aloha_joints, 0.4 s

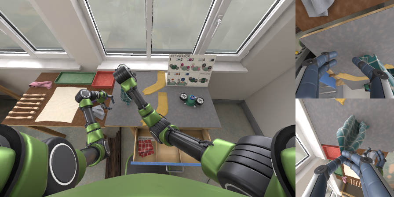R joints -41 32 93 -26 -68 -139, 628 189 1037, 33 27 -91, -94 1 -34, 0, tips 0 -4 146, 12 2 147, -12 2 147. L joints 26 9 98 46 -87 144, 523 299 847, -7 -38 -92, 92 -38 9, 36, tips 0 27 145, 12 -26 147, -12 -27 147. Torso joints 609. Base. Head 0 57. Camera 104 2 1601, 54 0 -84, 0 -100 0
[0.451, 0.153, 1.712, 0.802, -1.514, 2.522, 0.29, 0.000, 0.027, 0.145, 0.012, -0.026, 0.147, -0.012, -0.027, 0.147, -0.710, 0.559, 1.617, -0.452, -1.188, -2.424, 0.00, 0.000, -0.004, 0.146, 0.012, 0.002, 0.147, -0.012, 0.002, 0.147, 0.609, 0.000, 0.000, 0.000, 0.002, 0.999]

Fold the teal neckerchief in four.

[0.450, 0.153, 1.712, 0.801, -1.514, 2.522, 0.29, 0.000, 0.027, 0.146, 0.012, -0.026, 0.147, -0.012, -0.027, 0.147, -0.709, 0.559, 1.617, -0.451, -1.187, -2.424, 0.00, 0.000, 0.023, 0.129, 0.012, -0.020, 0.135, -0.012, -0.020, 0.134, 0.609, 0.000, 0.000, 0.000, 0.002, 0.999]
